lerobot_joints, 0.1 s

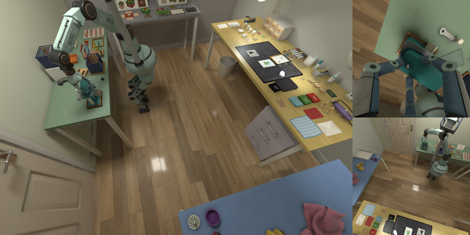R joints -61 35 74 -9 66 149, 282 515 988, 1 1 -100, 9 -100 -1, 46, tips 0 -26 143, 31 14 145, -31 13 146. Torso joints 237. Base. Camera -240 1318 1760, -10 -50 -86, -98 18 1
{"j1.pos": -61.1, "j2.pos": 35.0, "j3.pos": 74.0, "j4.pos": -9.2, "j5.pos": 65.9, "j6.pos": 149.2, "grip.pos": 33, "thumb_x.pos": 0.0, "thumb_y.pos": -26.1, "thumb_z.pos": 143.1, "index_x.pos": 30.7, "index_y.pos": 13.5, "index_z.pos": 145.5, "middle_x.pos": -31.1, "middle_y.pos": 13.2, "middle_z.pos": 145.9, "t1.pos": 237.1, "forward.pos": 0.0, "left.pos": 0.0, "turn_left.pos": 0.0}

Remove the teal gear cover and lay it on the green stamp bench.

{"j1.pos": -61.2, "j2.pos": 35.0, "j3.pos": 73.8, "j4.pos": -9.3, "j5.pos": 66.1, "j6.pos": 149.3, "grip.pos": 22, "thumb_x.pos": 0.0, "thumb_y.pos": -26.7, "thumb_z.pos": 143.1, "index_x.pos": 16.8, "index_y.pos": 9.8, "index_z.pos": 141.2, "middle_x.pos": -15.9, "middle_y.pos": 9.2, "middle_z.pos": 141.2, "t1.pos": 237.1, "forward.pos": 0.0, "left.pos": 0.0, "turn_left.pos": 0.0}
